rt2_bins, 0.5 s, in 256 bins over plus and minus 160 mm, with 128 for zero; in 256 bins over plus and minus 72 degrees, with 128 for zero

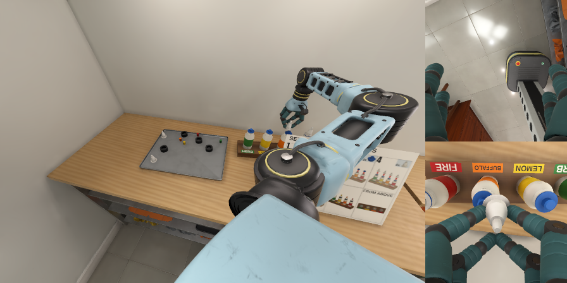R 125 -742 202, 1 1 -100, 85 52 1, 18, tips 19 -17 131, 19 18 131, -19 5 130, -19 -6 130. L 454 341 265, 0 0 -100, 0 -100 0, 112, tips 19 66 131, 19 -66 131, -19 -66 131, -19 66 131. Base. Head -54 44. Camera 99 -68 625, 42 -58 -70, -81 -58 0

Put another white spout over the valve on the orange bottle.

0 125 124 118 128 128 128 247 128 128 128 128 128 128 128 128 128 128 128 128 128 128 128 128 128 128 0 128 128 128 128 128 128 128 128 128 128 128 128 128 128 128 128 128
